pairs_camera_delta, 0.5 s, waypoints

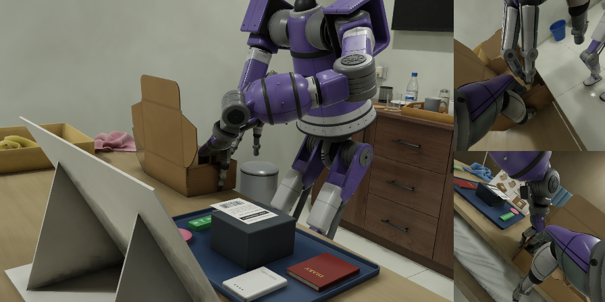R 46 0 1305, -18 98 9, -64 -5 -77, 96, tips 15 -12 123, 21 106 124, 4 106 126, -13 106 121. L -23 83 1244, 4 99 13, 60 8 -80, 3, tips 17 -40 123, 22 -58 124, 5 -59 123, -11 -59 120. Base. Camera 417, 4 -97 -25

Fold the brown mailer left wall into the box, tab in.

R: position x=-1 y=+0 z=+0 rotation rx=-0.3 ry=+0.3 rz=-0.2 thumb thumb_x=+0 thumb_y=+1 thumb_z=+0 index index_x=+1 index_y=+0 index_z=+0 middle middle_x=+0 middle_y=+0 middle_z=+0 ring ring_x=+0 ring_y=+0 ring_z=+0 | L: position x=+1 y=+5 z=+1 rotation rx=+0.1 ry=+0.1 rz=-0.2 grip=-3 thumb thumb_x=+4 thumb_y=-35 thumb_z=-21 index index_x=-2 index_y=+19 index_z=-8 middle middle_x=+0 middle_y=+8 middle_z=-4 ring ring_x=+0 ring_y=+3 ring_z=-1 | base forward=-1 left=+0 turn_left=+0.0
